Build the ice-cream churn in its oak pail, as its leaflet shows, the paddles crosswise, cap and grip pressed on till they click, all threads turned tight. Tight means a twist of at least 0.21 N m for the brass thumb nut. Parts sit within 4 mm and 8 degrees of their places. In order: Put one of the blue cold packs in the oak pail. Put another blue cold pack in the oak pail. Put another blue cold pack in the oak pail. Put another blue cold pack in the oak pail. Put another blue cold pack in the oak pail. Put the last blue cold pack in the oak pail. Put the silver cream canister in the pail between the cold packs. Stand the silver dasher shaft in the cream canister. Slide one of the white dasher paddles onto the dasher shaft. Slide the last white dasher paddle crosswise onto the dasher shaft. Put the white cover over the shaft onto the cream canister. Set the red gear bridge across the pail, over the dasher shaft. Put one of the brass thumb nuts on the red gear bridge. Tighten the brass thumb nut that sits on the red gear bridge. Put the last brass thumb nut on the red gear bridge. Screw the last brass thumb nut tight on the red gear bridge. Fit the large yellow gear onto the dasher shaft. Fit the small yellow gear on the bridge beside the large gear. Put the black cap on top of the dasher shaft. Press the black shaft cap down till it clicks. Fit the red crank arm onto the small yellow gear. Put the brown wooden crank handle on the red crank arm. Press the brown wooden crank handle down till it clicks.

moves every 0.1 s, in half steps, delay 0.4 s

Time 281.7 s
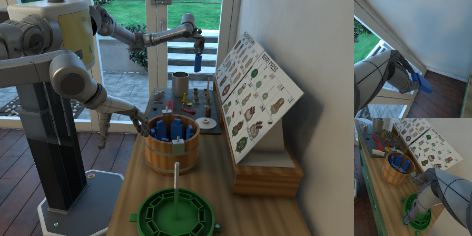C530 R470603396500600500581500559104t509490633i525612635m506613635r489613631e363552364 L541616662500600500437500422011t515469634i517432636m507451567r489454560e442598651

B506484507
B504491504
hold
hold
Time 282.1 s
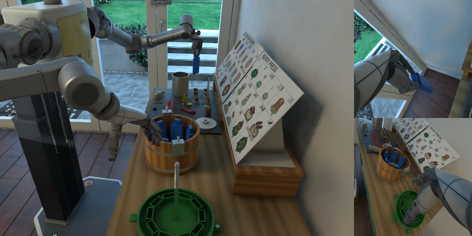C530 R478603385500600500578500562104t509490633i525612635m506613635r489613631e374552347 L537616654500600500441500419011t515469634i517432636m507451567r489454560e439598638

hold
hold
hold
hold
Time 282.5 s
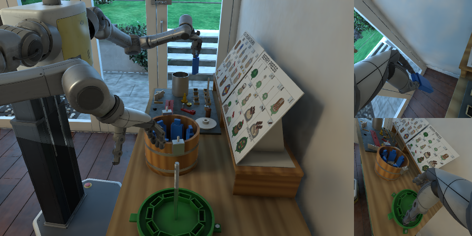C530 R480603383500600500578500563104t509490633i525612635m506613635r489613631e378553343 L536617653500600500442500419011t515469634i517432636m507451567r489454560e438598634

E488503
E463510
E429518
E395527
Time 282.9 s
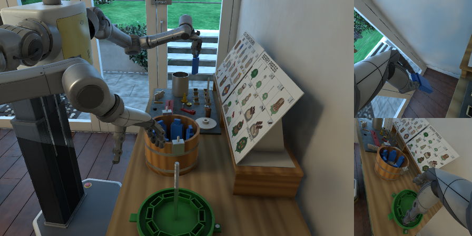C530 R480603383500600500578500563104t509490633i525612635m506613635r489613631e378553343 L536617653500600500442500419011t515469634i517432636m507451567r489454560e438598634

E369534
E355537
Lt503488497 E355537
E367534
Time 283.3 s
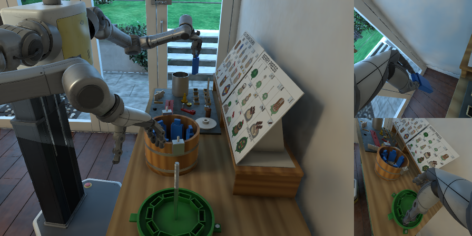C530 R480602383500600500578500563104t509490633i525612635m506613635r489613631e378552343 L536617653500600500442500419011t515469634i517432636m507451567r489454560e438598634

E393528
E428519
hold
hold
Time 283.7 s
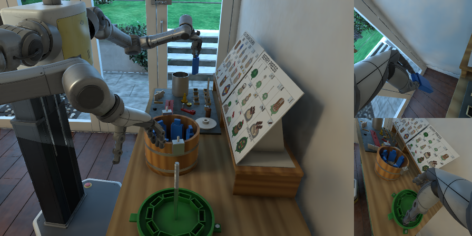C530 R480603383500600500578500563104t509490633i525612635m506613635r489613631e378552343 L537617653500600500442500419011t515469634i517432636m507451567r489454560e438598634

hold
hold
hold
Lt504488497
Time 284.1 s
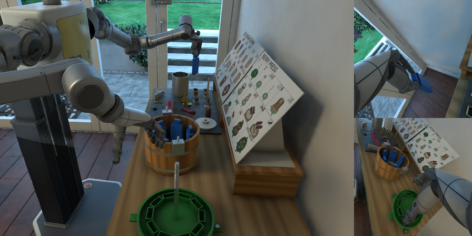C530 R480603383500600500578500563104t509490633i525612635m506613635r489613631e378552343 L536617653500600500442500419011t515469634i517432636m507451567r489454560e438598634

hold
L498490500
L498478500t504488497
L496462496500502500500t504488497
L496448492500504500500t504488497
L495440478500510500500t504488497
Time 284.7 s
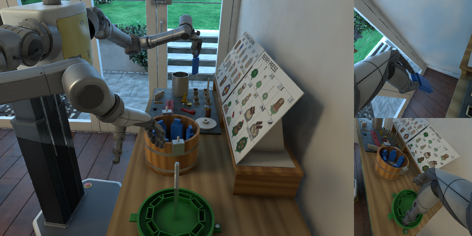C530 R480603383500600500578500563104t509490633i525612635m506613635r489613631e378552343 L536617653500600500442500419011t515469634i517432636m507451567r489454560e438598634

L494440458500518500500t504488497
L491444434500528500500t504488497
L489454414500538500500t504488497
L486468393500548500500t504488497
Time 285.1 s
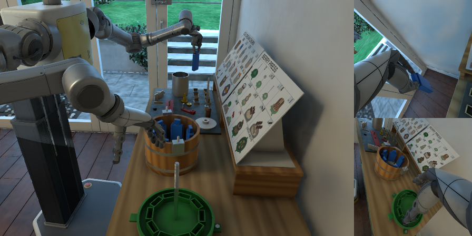C530 R480603383500600500578500563104t509490633i525612635m506613635r489613631e378552343 L536610652500600500441500419011t515469634i517432636m507451567r489454560e439595635

L485480375498556500500t504488497e496504500
L485488365498560502500t504488497
L485490361498562502500t504488497
L486490359498564500500t504488497
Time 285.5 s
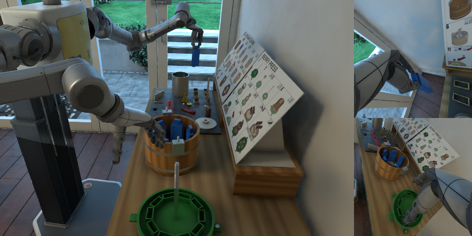C530 R480603383500600500578500563104t509490633i525612635m506613635r489613631e378552343 L535599637500600501424501435011t515469634i517432636m507451567r489454560e440593636

L484490359498564500500t504488497
L484488359498564500500t504488497
L483488361498562502500t504488497
L483488361496562502500t504488497
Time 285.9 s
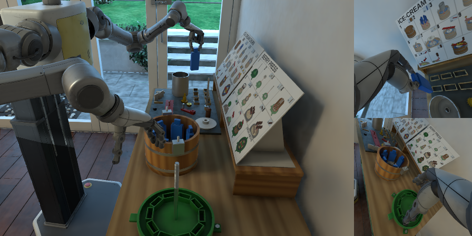C530 R480603383500600500578500563104t509490633i525612635m506613635r489613631e378552343 L532596609500600501404501472011t515469634i517432636m507451567r489454560e441594635

L485490361496564500500t504488497
L486490359496564500500t504488497e564504456
L484488359496564500500t504488497e572504445
L484488359498564500500t504488497e576502439
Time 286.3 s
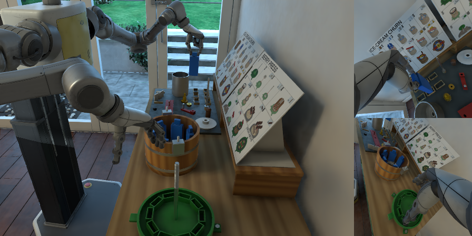C530 R480603383500600500578500563104t509490633i525612635m506613635r489613631e378552343 L530594584501600502401500512011t515469634i517432636m507451567r489454560e447594632

L484488359498562500500t504488497e577498433
L484488359496562502500t504488497e579496423
L483488361496564502500t504488497e577494415
L485488361498564500500t504488497e576492407
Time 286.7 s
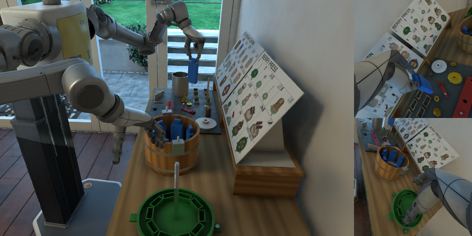C530 R480603383500600500578500563104t509490633i525612635m506613635r489613631e378552343 L527593555501600501416500554011t515469634i517432636m507451567r489454560e460594623

L484488359498562500500t504488497e574488397
L484488359496562500500t504488497
L483488361496562500500t504488497
L483488361496562500500t504488497
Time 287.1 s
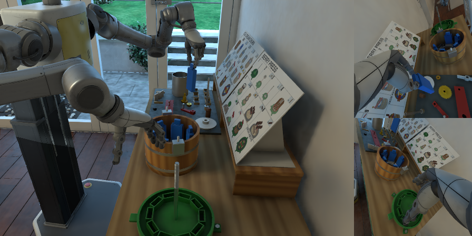C530 R480603383500600500578500563104t509490633i525612635m506613635r489613631e378552343 L524590523500600501452500588011t515469634i517432636m507451567r489454560e476593608

L483488361498562500500t505488497
L483488361498562500500t505488497e542466362
L483488361498562500500t505488497
L483492365498560500500t505488497i501512497
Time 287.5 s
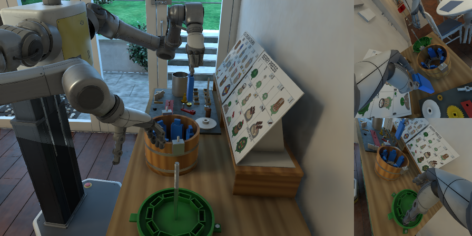C530 R480603383500600500578500563104t509490633i525612635m506613635r489613631e377552343 L521588494500600500495500600011t515469634i517432636m507451567r489454560e491589587

L485494373496558500500t505488497
L484504389496550500500t505488497e505446382
L486514409498540500500t505488497e502440410
L491522436498530498500t505488497e500446438
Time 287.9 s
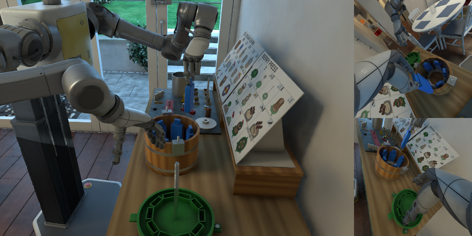C530 R480603383500600500578500563104t509490633i525612635m506613635r489613631e377552343 L518587465500600500539500592011t515469634i517432636m507451567r489454560e500581559

L494526460498520498500t505488497i502512496e498468456
L497526480498510500500t505488497e495492472
L498522492498504500500t505488497e495506484
L498516498t504488497e496506492
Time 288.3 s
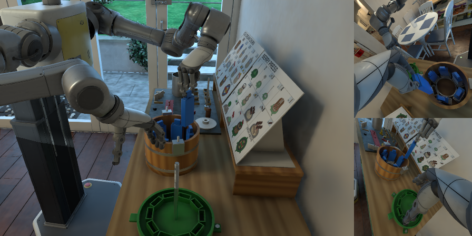C530 R480603382500600500578500563104t509490633i525612635m506613635r489613631e377552343 L516589443499600500567501574011t515469634i516432636m507451567r489454560e502570536

Lt504488497
Lt504488497
Lt504488497
Lt504488497
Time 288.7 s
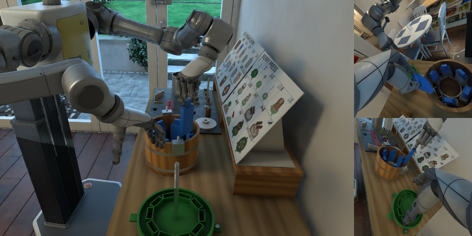C530 R480603383500600500578500563104t509490633i525612635m506613635r489613631e377552343 L515594439499600499572502569011t515469634i516432636m507451567r489454560e501566530

Lt504488497
L498496504t504488497
L498496506t504488497
Lt504488497
